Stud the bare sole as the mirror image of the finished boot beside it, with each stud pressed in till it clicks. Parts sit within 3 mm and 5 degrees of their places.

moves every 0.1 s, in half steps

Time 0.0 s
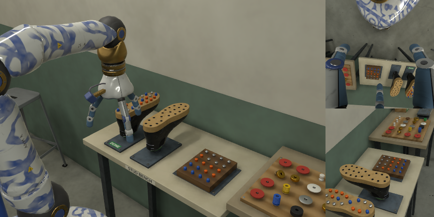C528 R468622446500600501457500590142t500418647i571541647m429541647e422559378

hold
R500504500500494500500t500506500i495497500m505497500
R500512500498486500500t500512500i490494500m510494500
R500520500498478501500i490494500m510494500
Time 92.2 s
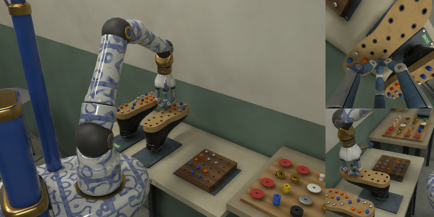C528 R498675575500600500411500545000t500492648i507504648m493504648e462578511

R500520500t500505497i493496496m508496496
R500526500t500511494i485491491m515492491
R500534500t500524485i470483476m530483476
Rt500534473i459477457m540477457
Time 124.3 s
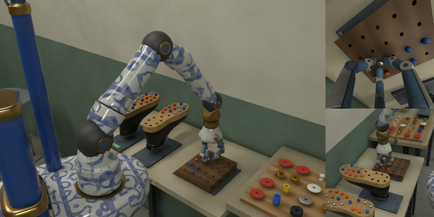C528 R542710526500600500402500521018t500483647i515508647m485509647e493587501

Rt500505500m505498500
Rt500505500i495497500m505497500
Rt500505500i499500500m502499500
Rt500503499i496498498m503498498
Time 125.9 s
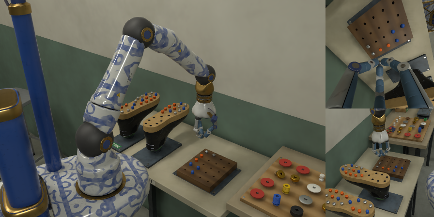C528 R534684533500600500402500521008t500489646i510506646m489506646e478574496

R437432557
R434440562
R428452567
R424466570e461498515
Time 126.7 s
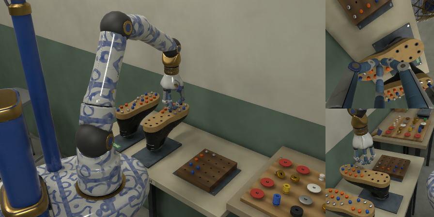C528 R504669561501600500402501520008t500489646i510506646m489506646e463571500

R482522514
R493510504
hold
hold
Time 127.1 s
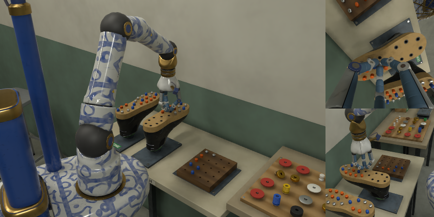C528 R502672563500600500402500520008t500489646i510506646m489506646e463572502

Ri488495494
hold
hold
R500510498
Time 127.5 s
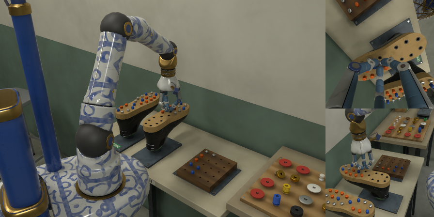C528 R502672563500600500402500520008t500489646i510506646m489506646e463572502

R500520498
R500522498
R500518500
R500510500
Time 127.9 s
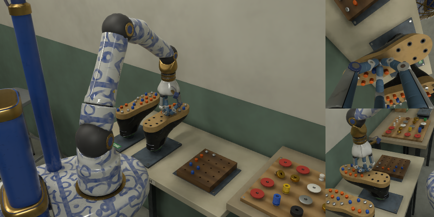C528 R502677563500600500402500520008t500489646i510506646m489506646e464573504

hold
hold
Rt500511494i485492491m515492491
Rt500521487i473485479m527485479
R500506500t500531476i462479462m538479462
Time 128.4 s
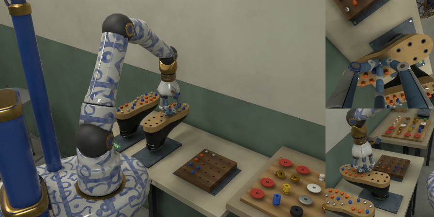C528 R502677563500600500402500520006t500490646i510505646m489506646e464574504

R500514500t500531476i461479460m539479461
R500522500t500525481i465482466m535481466
R500530500t500520486i467483470m533482470
Rt500521485i468482470m532482471
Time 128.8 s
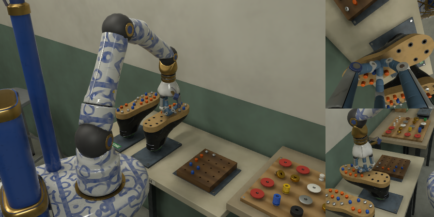C528 R502677562500600501402500520000t500495642i508504645m491505645e464574504

R500530500t500520486i469483472m531483473
Rt500517489i473485477m527485478
Rt500513492i477488482m523487483
R500528502t500509496i484491490m516491490
R500514502t500503498i494497497m506497497
R500500500t500500499i499500500m500500501
R500498500t500499499i500501500m499501500
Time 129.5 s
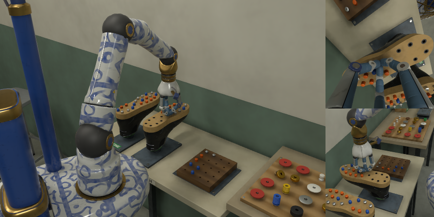C528 R502677562500600500402500520003t500493643i509504645m491505645e464574504

R500496500t500499500i501501500m499501500
R500486500t500498500i501501499m498501499
R502474499t500498500i502501499
R509464481t500495502i504503501m497502501
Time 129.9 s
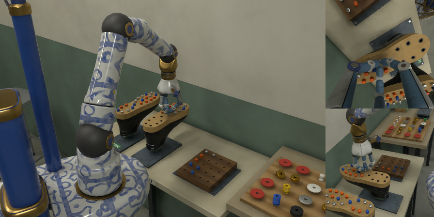C528 R502674562500600500402500520006t500491643i510505645m489506645e463573502

R520462461t500494502i504503501m497502501
R531472438t500494503i504503502m497502502
R538490419t500495502
R541508413m498501501e504484466
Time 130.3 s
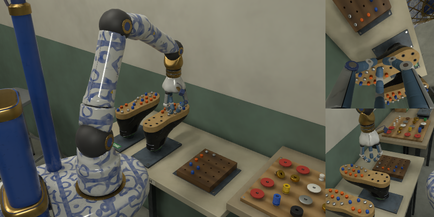C528 R508669550500600501402500520016t500484646i515508646m486508646e464568493

R541524415t500498501e508490477
R538542421
R536556426
R530566433
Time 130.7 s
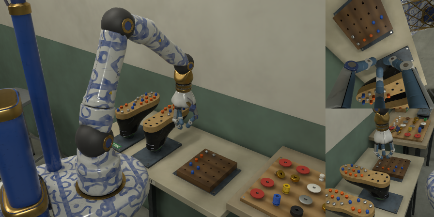C528 R517677532500600500402500520019t500482647i515508647m485509647e467567489

R527574441
R525580448
R520584458
R513578470
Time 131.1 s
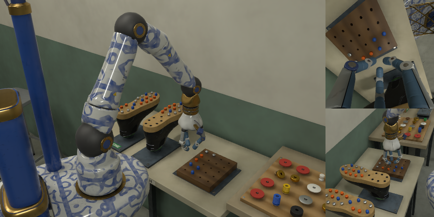C528 R522695520500600500402500520019t500482647i515508647m485509647e476571493

R506568483500500500500e534532529
R502554492e526528527
R500542498e522522518
R500528500
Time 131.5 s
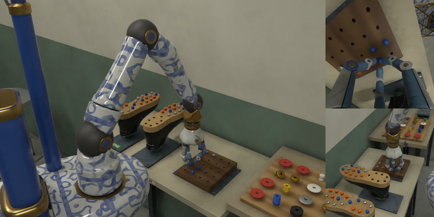C528 R523707518500600500402500520019t500482647i515508647m485509647e483577498

R500518500
R500508500
hold
hold
Rt500505500i495498500m504498500
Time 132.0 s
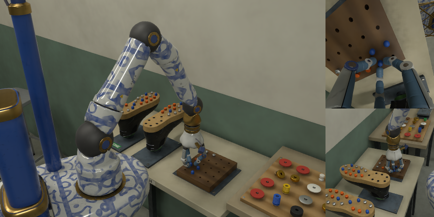C528 R523710518500600500402500520019t500483647i515508647m485509647e485579498

hold
Rt500505500m505498500
Rt500505500i495497500m505497500
Rt500505500i499500500m501500500
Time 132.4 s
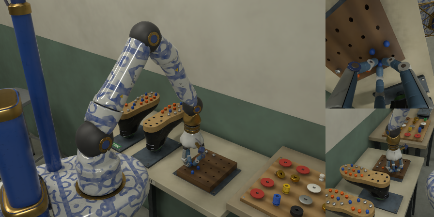C528 R523710518500600500402500520010t500488647i512507647m488507647e485579498

Rt500502499i496498498m503498498
Rt500505497i492495495m508495495
Rt500507495i488493493m512493493
R500496500
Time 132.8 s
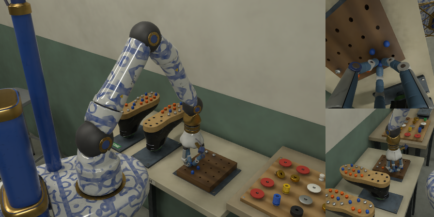C528 R523710518500600500402500520008t500489646i511506647m489506647e485579498

R500488500
R500474500
R500462500
R497446503
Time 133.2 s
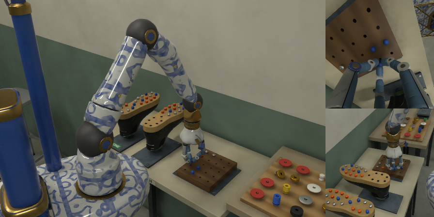C528 R523705518500600500402500520008t500489646i510506647m489506646e482576496

R494430509
R487418521
R477412536
R468412548
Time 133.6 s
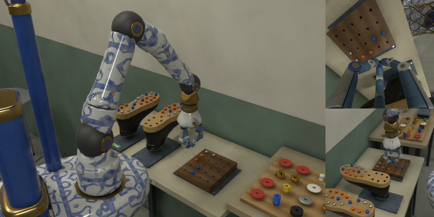C528 R521690522500600500402500520008t500489646i510506647m489506646e472568490

R462418557
R457428566
R451440575
R444456581e473502518
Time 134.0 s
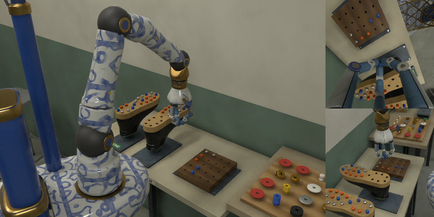C528 R510671537500600500402500520008t500489646i510506647m489506646e463565487

R441476584
R443494585500500500500
R448506578
R457516560
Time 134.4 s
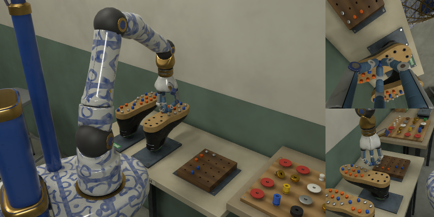C528 R498669555500600499402501520008t500489646i510506647m489506646e460568495

R473522537
R487520520
R496510507
hold
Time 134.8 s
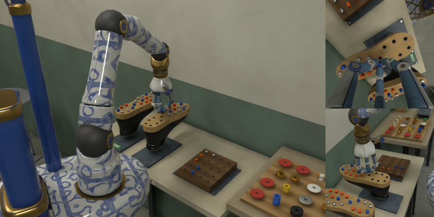C528 R494672561500600500402500520008t500489646i510506647m489506646e460570499

hold
hold
hold
R500510498
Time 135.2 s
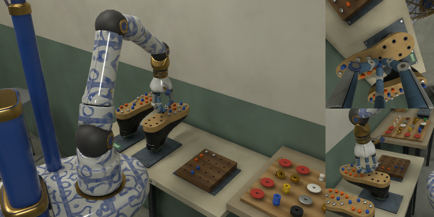C528 R494673561500600500402500520008t500489646i510506647m489506646e460570499

R500520498
R500522500
R500516500
R500508500
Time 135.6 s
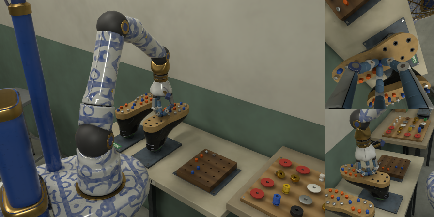C528 R494677560500600500402500520008t500489646i510506647m489506646e460571501

hold
R500500500
hold
Rt500505497i491496495m509496495
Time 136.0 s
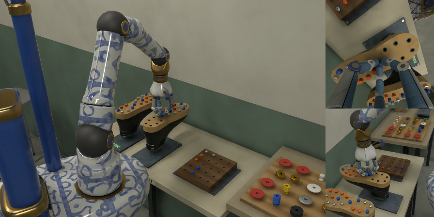C528 R494677560500600500402500520008t500489646i510506647m489506646e460571501

R500500500t500502499i497499498m503499498
R500502500t500499500i501500500m499500500
Rt500499500i501501500m499501500
Rt500498500i502501500m498501500
